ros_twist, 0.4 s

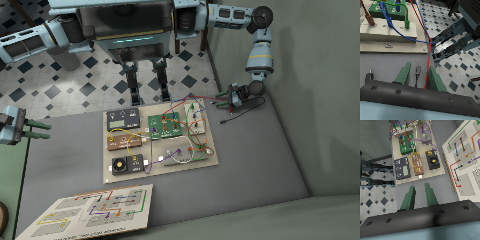R 529 -333 295, 0 57 -82, 100 -1 0, 25. L 366 378 39, -19 -76 -62, -97 24 0, 46. Base. Camera 838 93 932, -40 7 -91, 16 99 0

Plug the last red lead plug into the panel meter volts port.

right_twist: {linear: {x: 0.000, y: 0.000, z: 0.000}, angular: {x: 0.00, y: 0.00, z: 0.00}}
right_gripper: {position: 0.025}
left_twist: {linear: {x: 0.048, y: 0.031, z: 0.017}, angular: {x: 0.00, y: 0.00, z: 0.46}}
left_gripper: {position: 0.046}
cmd_vel: {linear: {x: 0.000, y: 0.000}, angular: {z: 0.000}}
